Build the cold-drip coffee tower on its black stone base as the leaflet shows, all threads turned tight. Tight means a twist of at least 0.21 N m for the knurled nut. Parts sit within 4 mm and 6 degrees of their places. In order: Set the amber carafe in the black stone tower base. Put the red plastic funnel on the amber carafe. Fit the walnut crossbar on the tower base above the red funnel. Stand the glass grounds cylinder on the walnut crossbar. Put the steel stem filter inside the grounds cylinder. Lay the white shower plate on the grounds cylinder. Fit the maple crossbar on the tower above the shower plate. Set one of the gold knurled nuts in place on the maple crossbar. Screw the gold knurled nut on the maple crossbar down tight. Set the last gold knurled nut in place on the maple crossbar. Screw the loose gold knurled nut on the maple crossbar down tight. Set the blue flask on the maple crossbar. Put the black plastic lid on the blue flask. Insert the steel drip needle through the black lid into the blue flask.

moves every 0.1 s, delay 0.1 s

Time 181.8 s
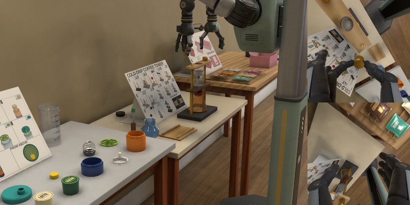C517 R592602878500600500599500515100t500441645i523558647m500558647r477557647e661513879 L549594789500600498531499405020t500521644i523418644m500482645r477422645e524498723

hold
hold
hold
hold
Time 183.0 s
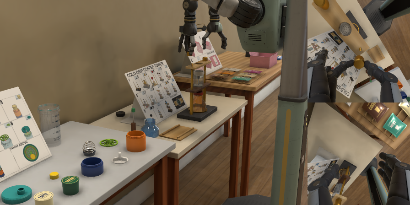C517 R592602878500600500599500515100t500441645i523558647m500558647r477557647e663513879 L549596788500600498531499405020t500521644i523418644m500482645r477422645e525498724

L500518498
L500515499
L500509498
hold
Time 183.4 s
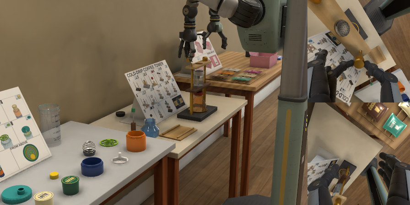C517 R592602878500600500599500515100t500441645i523558647m500558647r477557647e663513879 L549603788500600498531498405020t500521644i523418644m500482645r477422645e524503725

hold
hold
hold
hold
hold
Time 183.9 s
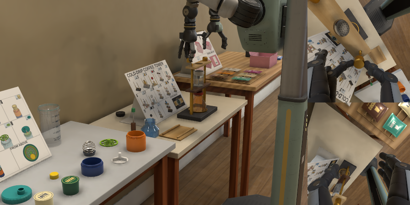C517 R592602878500600500599500515100t500441645i523558647m500558647r477557647e663513879 L549603788500600498531499405020t500521644i523418644m500482645r477422645e524503725

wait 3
L502499499
L504500499501500500500
L506501499
L506501499501500499500
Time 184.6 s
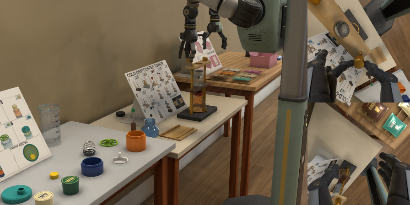C517 R592602878500600500599500515100t500441645i523558647m500558647r477557647e663513879 L550603788500600499532499405020t500521644i523418644m500482645r477422645e524503725

L506500499502500499500
L505500499
L504501498
L503503499
